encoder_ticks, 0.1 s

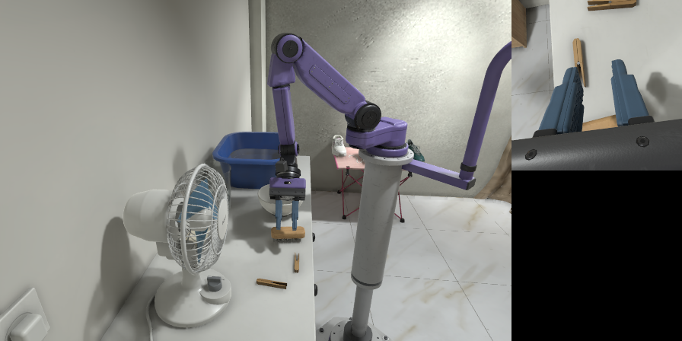R joints 4 22 46 142 114 47 -10, 431 6 81, 48 51 -71, 72 -69 -1, 30. Camera 918 534 557, -54 -73 -41, -80 60 -2
2094,2301,2567,3669,3349,2588,1933,30

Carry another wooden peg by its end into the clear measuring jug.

2037,2327,2634,3674,3441,2630,1847,30
